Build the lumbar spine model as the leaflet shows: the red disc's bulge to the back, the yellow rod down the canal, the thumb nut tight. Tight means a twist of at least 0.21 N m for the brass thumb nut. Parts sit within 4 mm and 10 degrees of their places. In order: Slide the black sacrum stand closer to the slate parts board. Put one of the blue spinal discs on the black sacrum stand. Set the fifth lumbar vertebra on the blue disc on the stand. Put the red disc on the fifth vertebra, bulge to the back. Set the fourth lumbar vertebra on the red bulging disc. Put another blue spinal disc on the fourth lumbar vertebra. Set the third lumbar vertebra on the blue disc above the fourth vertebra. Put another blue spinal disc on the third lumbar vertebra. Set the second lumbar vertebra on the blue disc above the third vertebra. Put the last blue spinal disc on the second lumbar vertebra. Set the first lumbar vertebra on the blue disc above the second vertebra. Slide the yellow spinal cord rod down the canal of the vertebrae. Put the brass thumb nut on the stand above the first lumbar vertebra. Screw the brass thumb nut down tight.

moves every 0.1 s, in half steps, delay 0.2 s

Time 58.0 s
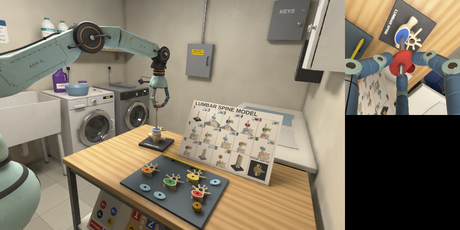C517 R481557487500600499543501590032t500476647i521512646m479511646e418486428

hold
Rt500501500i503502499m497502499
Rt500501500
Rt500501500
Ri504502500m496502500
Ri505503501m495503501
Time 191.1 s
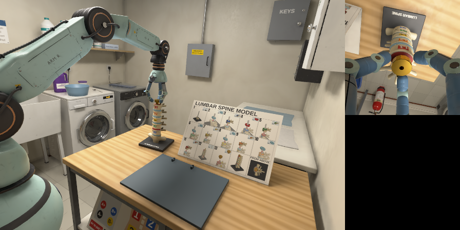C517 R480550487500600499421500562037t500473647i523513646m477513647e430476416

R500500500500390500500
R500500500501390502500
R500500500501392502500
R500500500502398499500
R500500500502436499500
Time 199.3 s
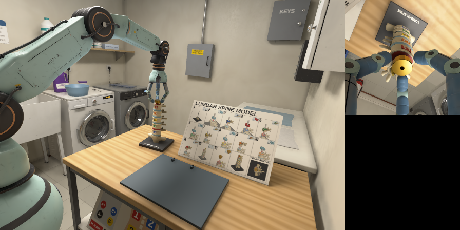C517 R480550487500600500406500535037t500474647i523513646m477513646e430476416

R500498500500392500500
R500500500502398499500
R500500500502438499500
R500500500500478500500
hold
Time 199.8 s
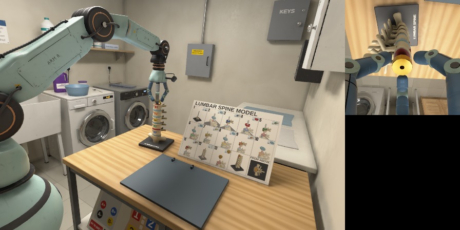C517 R480550487501600500420500440037t500474647i523513646m477513646e430476416

hold
Rt500506499i495498500m504498500
Rt500506499i491495500
Rt500505500i496498500m504498500
Rt500499500i496498500m504498500
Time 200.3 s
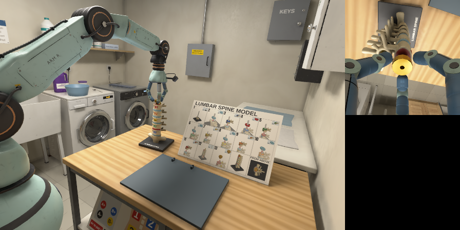C517 R480550487501600500426500432032t500477646i521512646m479512646e430476416

Ri501500500m504498500
Rt500502499i499499499m501500499
Rt500506498i494497497m504497497
Rt500508497i491495496m507496496
R500500500500506500500t500507498
R500498500500542500500
R498500501500582500500
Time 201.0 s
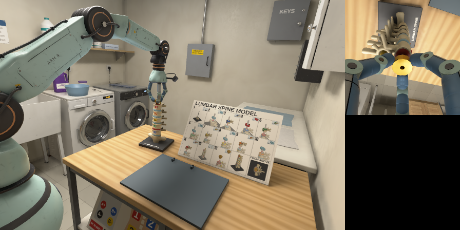C517 R480550487501600500426500433025t500479646i517510646m483510646e430476416

R498500501500602500500
R498500501500602500500t500507497i490496496m508495496
R500500500500604500500t500508497i489496496m508494496
R500500500500602500500t500509497i488495495m509494496
R500500500498606501500
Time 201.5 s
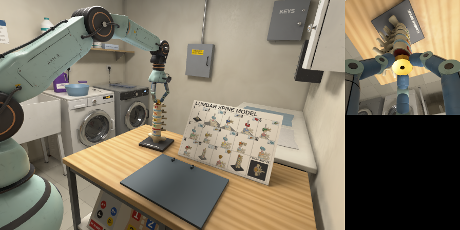C517 R480550487501600500400501497024t500479646i518509646m483510646e430476416

R498500501498606501500
R498500501500604500500i489495495
R498500501500604500500
R500500500500604500500
R500502500500604500500
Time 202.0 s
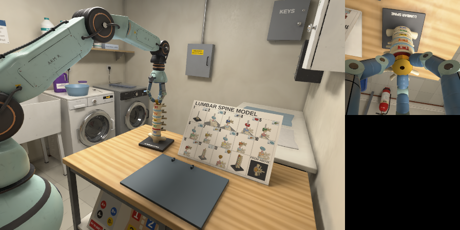C517 R480550487500600499441501581024t500479647i517509646m483510646e430476416

R500502500500604500500
R500500500500606500500
R500502500500604500500
R498502501500604500500
R500502500500604500500
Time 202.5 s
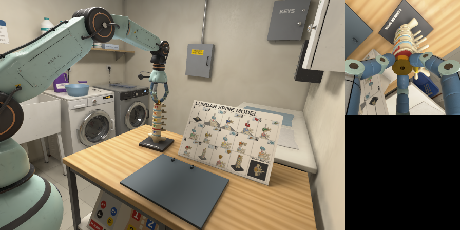C517 R480550487500600500534500594024t500480647i517510646m483510646e430476416

R500502500500602500500t500508496i489496495
R500502500500604500500
R500502500500604500500
R500502500500604500500
R500502500500606500500
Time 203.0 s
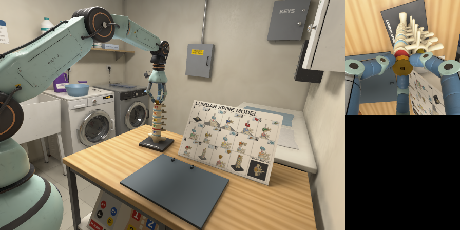C517 R480551487500600500597500525024t500480646i517510646m483511646e430476416

R500502500500602500500
R499502498500604500500
R499502498500604500500
R499502498500604500500
R499502498500604500500i488497495m509493496
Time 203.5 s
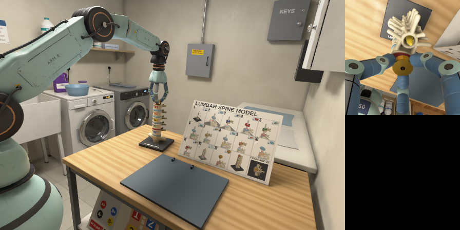C517 R480551487500600500575500434024t500480646i517510646m483511646e430476416

R497502499500604500500
R498502501498606501500
R498502501498598501500
R497502499500562500500
R497502499
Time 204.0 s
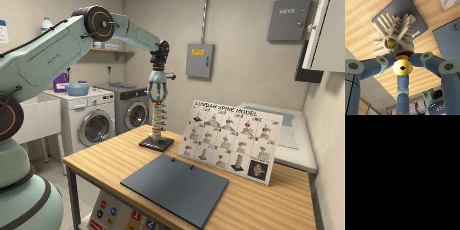C517 R480551487500600500487500401024t500480646i517510646m483511646e430476416

hold
hold
R500500500500500500500
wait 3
R500500500
hold
hold
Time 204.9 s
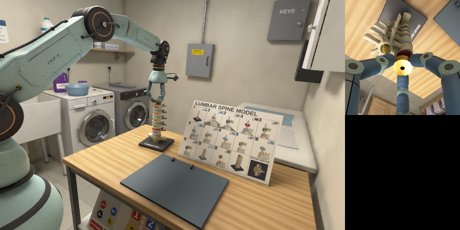C517 R480551487500600500460500408024t500480646i517510646m483510646e430476416

hold
Rt500506498i491498497m507495497
R497502499500496500500t500502499i497499499m502499499
R497502499500486500500t500499500i501501500m499501500
R497502499500468500500t500497500i503502500m497502500
R498502501500436500500t500496500i504502500m496502500
R500500500500408500500m497502500
R502500499500394500500i502501500m498501500
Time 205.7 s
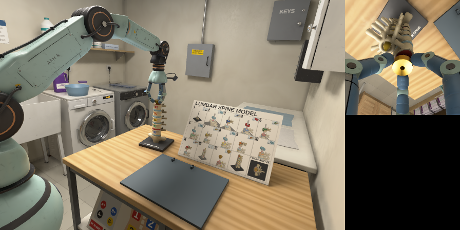C517 R480551487500600500486500401031t500476646i520512646m480512646e430476416

R502500499500392500500i502501500m498501500
R500500500500390500500t500499500
R500500500500390500500
R500500500501392502500
R500500500501392502500
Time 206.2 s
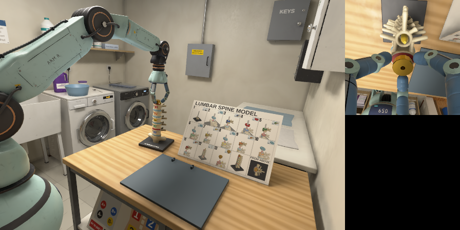C517 R480551487500600500570500428036t500474646i522513646m478513646e430476416

R500500500500390500500
R500500500500390500500
R500500500500392500500
R500500500501392502500
R500500500501390502500
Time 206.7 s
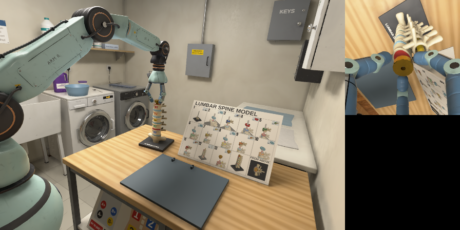C517 R480551487500600500598500522037t500474646i523513646m477513646e430476416

R500500500500390500500
R500500500500390500500
R500500500500392500500
R500500500500390500500
R500500500500390500500
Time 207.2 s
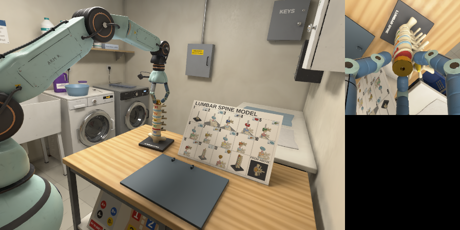C517 R480551487500600500532501595037t500474646i523513646m477513646e430476416

R500500500500392500500
R500500500500392500500
R500500500500392500500
R500500500501390502500
R500500500501392502500
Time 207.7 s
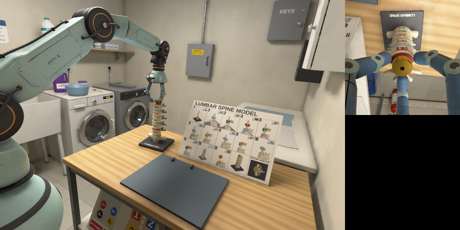C517 R480551487500600499435501576037t500474646i523513646m477513646e430476416

R500500500502392499500
R500500500502392499500
R500498500500390500500
R500500500500390500500
R500500500500398500500
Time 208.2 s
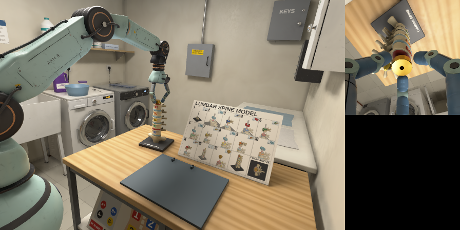C517 R480551487500600500401500485037t500474646i523513646m477513646e430476416

R500500500500438500500
R500500500500478500500
hold
hold
Rt500504500i496498500m504497500
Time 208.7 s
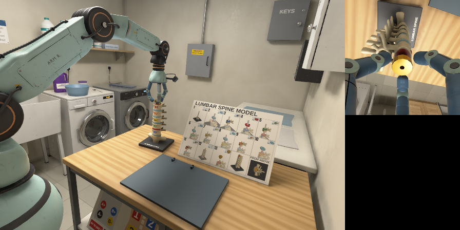C517 R480551487500600500427500432037t500474646i523513646m477513646e430476416

Rm508495500
Rt500504500i496498500m504498500
Rt500504500i496497500m504498500
Rt500504500i496497500m499500500
Rt500501500i500499500m501499500
Rt500503498i496497497m506496497
Rt500506497i493496496m510494496
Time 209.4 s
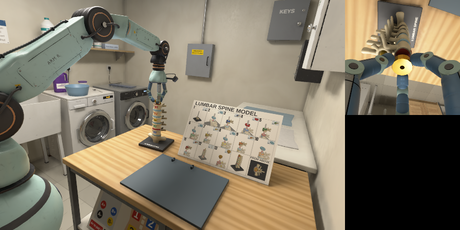C517 R480551487500600500427500432026t500479647i518511647m482511647e430476416

R500500500500506500500m509495496
R500500500500542500500
R500500500500582500500
R500500500500602500500i493496497
R502500499500606500500t500507497i491496496m508494496
R502500499500604500500t500508497i490496496m509493495
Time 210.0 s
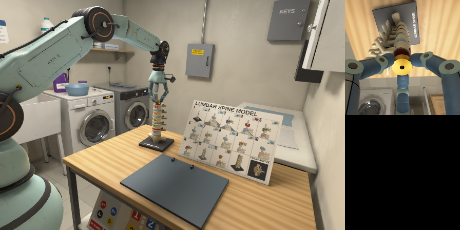C517 R480551487500600500406500467024t500479646i518510646m483510646e430476416

R500500500500604500500i490495496m510493495
R500500500498604501500
R499500498498604501500m510493495
R499500498499606498500
R499500498499604498500
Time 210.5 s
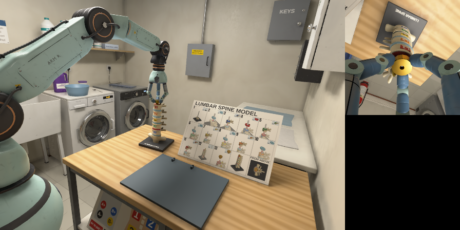C517 R480551487500600500420500560024t500480646i517510646m483510646e430476416

R499500498500604500500
R499500498501604502500
R499500498498606501500
R499500498498604501500
R499500498500602500500
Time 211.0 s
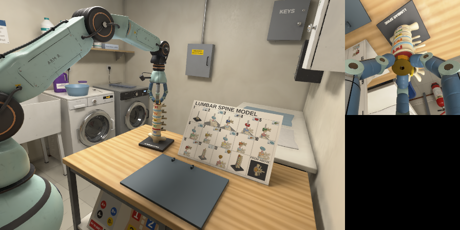C517 R480551487500600500505500600024t500480646i516510646m483510646e430476416

R499500498500606500500
R497500499500604500500
R497500499500604500500
R497500499500602500500
R497500499500604500500
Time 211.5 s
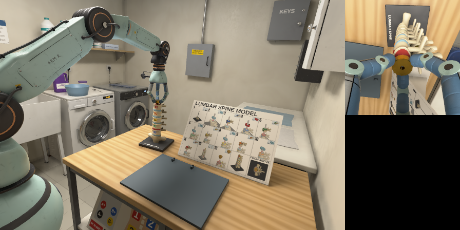C517 R480551487500600500586500552024t500480646i517511646m483510646e430476416

R497500499500604500500
R498500501500604500500
R498500501500602500500
R498500501500604500500
R498500501500604500500i491494495m510491495
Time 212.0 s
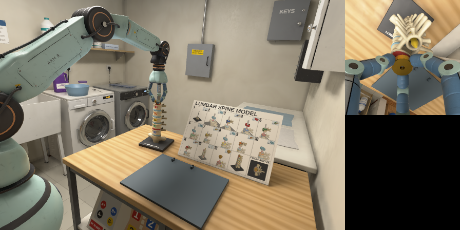C517 R480551487500600500587500450024t500480646i517510646m483510646e430476416

R498500501500604500500
R498500501500604500500
R498500501500604500500
R498500501500606500500
R501500502500598500500
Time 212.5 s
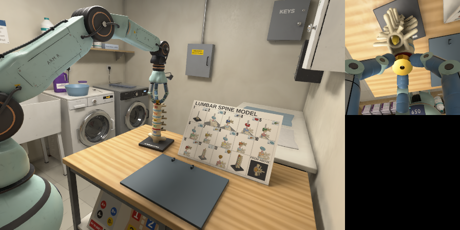C517 R480551487500600500507500400024t500480646i517510646m483510646e430476416

R501500502500558500500
R500500500500520500500
hold
hold
Rt500506498i493496497m507494496
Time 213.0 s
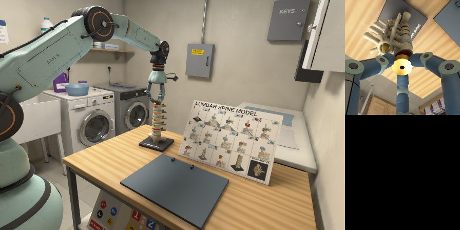C517 R480551487500600500461500408024t500480646i517510646m484510646e430476416

R500500500500496500500t500502499i497499499m502498499
R501500502500486500500t500499500i501501500m499501500
R501500502500470500500t500497500i503501500m497502500
R500500500500438500500t500495500i504502500m496502500
R500500500500406500500t500496500
R500500500500392500500t500498500m498501500
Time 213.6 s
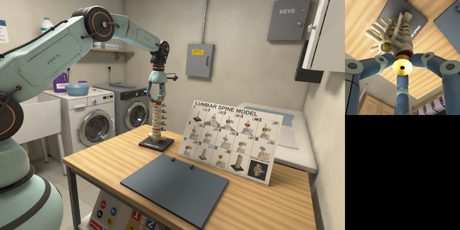C517 R480551487500600500472500404028t500478646i519512646m482511647e430476416

R500500500500392500500i501500500m498501500
R500500500500390500500i501500500
R500500500501392502500
R500500500501392502500t500499500
R502500499502390499500
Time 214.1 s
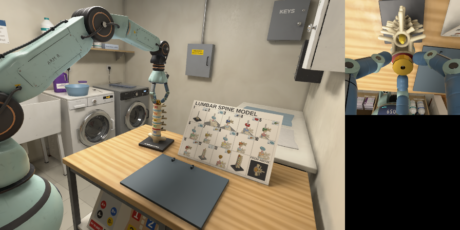C517 R480551487500600500562500422035t500474646i522513646m478513647e430476416

R500500500502390499500
R500500500500392500500
R500500500500392500500i501500500
R500500500500392500500
R500500500500390500500
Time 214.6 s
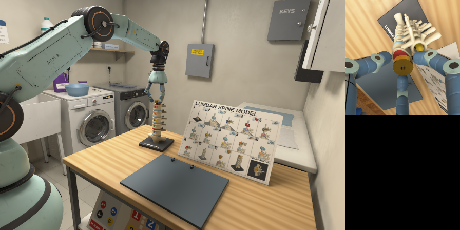C517 R480551487500600500599500513036t500473647i522513646m477513647e430476416

R500500500500392500500
R500500500500390500500
R500500500500390500500
R500500500500392500500
R500500500500392500500
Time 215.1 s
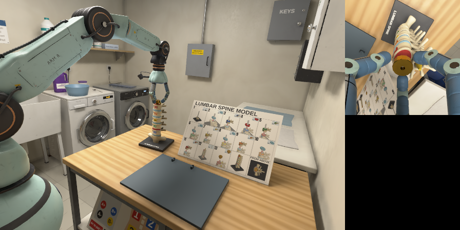C517 R480551487500600500540500591037t500473647i523513646m477513647e430476416

R500500500500392500500
R500500500500390500500
R500500500500390500500
R500500500500392500500
R500500500500390500500
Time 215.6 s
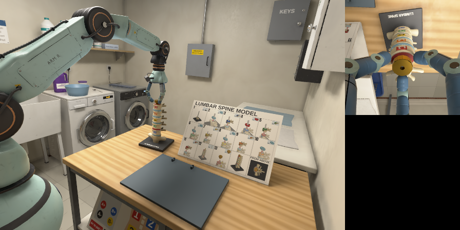C517 R480551487500600500443500583037t500473647i523513646m477513647e430476416

R500500500500390500500
R500500500500392500500
R500500500502392499500
R500500500502390499500
R500498500500398500500
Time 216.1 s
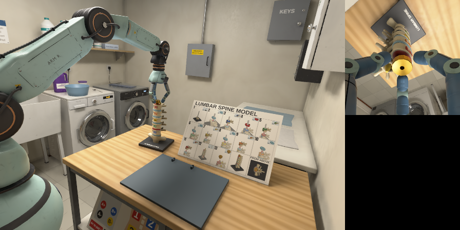C517 R480551487500600499400500495037t500473647i523513646m477513647e430476416

R500498500500436500500
R500500500500478500500
hold
hold
Rt500506500i496498500m505497500
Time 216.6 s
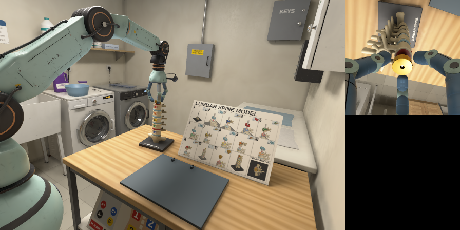C517 R480551487500600500427500432037t500473647i523513646m477513647e430476416

Rt500510500
Rt500505500i496498500m505497500
Rt500499500i496498500m505497500
Ri496498500m501499499
Rt500502499i499500500m502499499
Rt500509497i493496496m509495496
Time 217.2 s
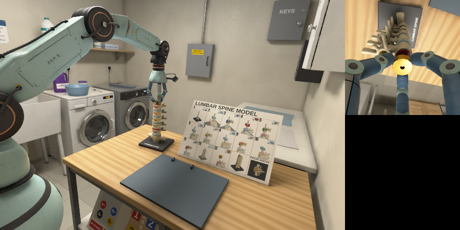C517 R480551487500600500426500432027t500478647i519510647m482510647e430476416

Rt500513495i487493493m515492493
R500500500500506500500i487493493m515492492
R500500500500542500500
R500500500500582500500
R500498500500600500500i486495494m513491493
R499498498500604500500t500511495i485495493m514490492
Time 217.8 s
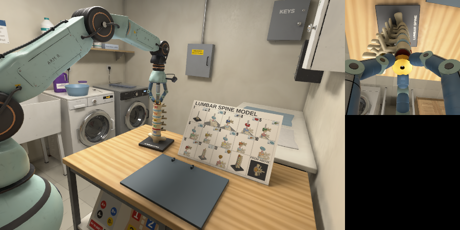C517 R480551487500600500414500450023t500480646i518509646m484510646e430476416

R499500498500602500500t500513494i483494492m516489491
R500500500500606500500t500514494i482493491m518488490
R500498500498604501500t500515493i481492490m519488489
R500498500498604501500
R499498498500606500500
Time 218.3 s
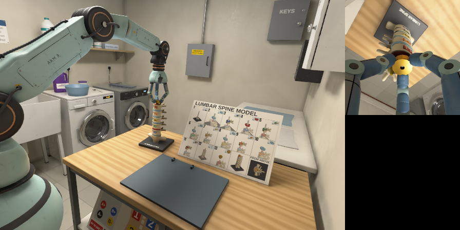C517 R480551487500600500410500543023t500480646i518509646m484510646e430476416

R499498498500604500500
R499498498500604500500t500510496i486496494m513490493
R499498498500604500500t500511495i484496493m515489491
R499498498500606500500t500510496i486497494m513490493
R500498500498606501500i485496493m514489492
